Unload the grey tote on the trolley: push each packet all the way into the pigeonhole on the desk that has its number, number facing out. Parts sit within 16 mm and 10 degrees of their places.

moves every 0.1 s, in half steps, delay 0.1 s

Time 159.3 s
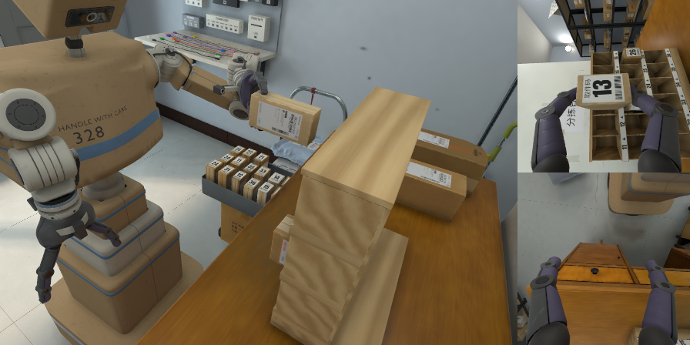C534 R430624343500600500549500587126t500426646i500574647e384546318 L510565406526500404500600500065t500541646i500459646e497606508

L552494472
L559494467
L564494464
L573496459
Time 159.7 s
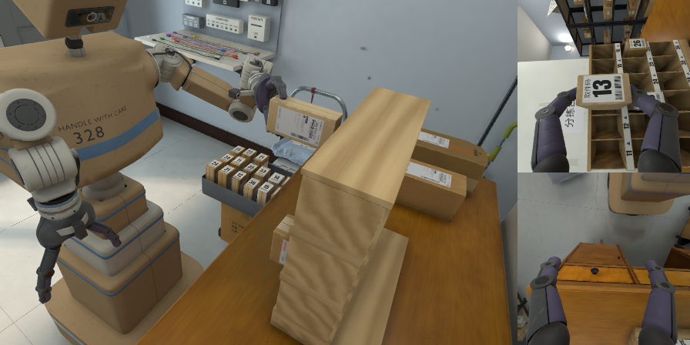C534 R430624343500600500549500587126t500426646i500574647e384546318 L523564398526500403501600500065t500541646i500459646e497605502

L580500456
L581506453
L574506458
L562504464t500474494i500538489
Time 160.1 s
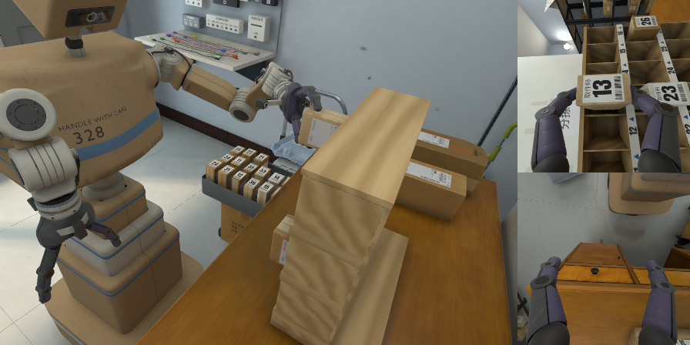C534 R430624343500600500549500587126t500426646i500574647e384546318 L539566388525500403501600500065t500541646i500459646e499600493

L547498476t500491499i500514498
L532496483t500501500i500499500
L516496492t500503500i500497500
L505496496t500504500i500496500
